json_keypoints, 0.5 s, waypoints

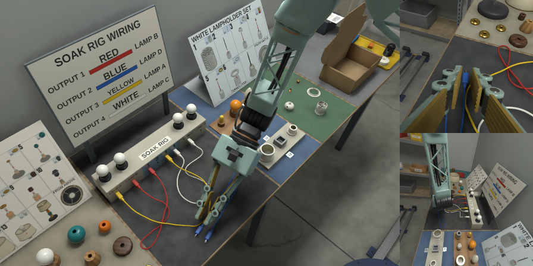R 654 389 62, -15 77 -62, 98 18 0, 19. Base. Camera 375 679 944, 46 -44 -78, -69 -72 0
{"arm": {"points": [671.7, 296.4, 136.3, 635.2, 385.4, 62.1, 673.3, 392.6, 62.0]}, "base": [0.0, 0.0, 0.000]}

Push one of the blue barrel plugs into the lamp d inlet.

{"arm": {"points": [672.3, 314.8, 104.5, 633.5, 402.8, 30.2, 671.4, 411.0, 30.2]}}
